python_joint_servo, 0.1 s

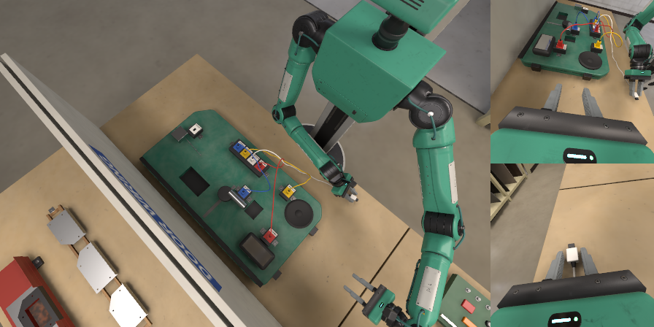R joints 18 -5 -74 89 -137 50 -33, 263 330 15, -16 79 -59, 98 20 0, 34. L joints 40 51 -18 61 -73 103 91, 610 481 210, 1 -83 -56, -100 -2 1, 42. Torso joints 718. Base. Camera 791 126 1145, -23 -24 -94, -71 71 0
right.servo_j([0.316, -0.092, -1.294, 1.548, -2.393, 0.878, -0.584])
right.gripper.move(0.034)
left.servo_j([0.692, 0.896, -0.320, 1.068, -1.267, 1.805, 1.584])
left.gripper.move(0.042)
torso.move(0.718)
base.move(0.000, 0.000, 0.000)

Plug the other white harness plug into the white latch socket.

right.servo_j([0.316, -0.091, -1.296, 1.552, -2.402, 0.878, -0.582])
right.gripper.move(0.000)
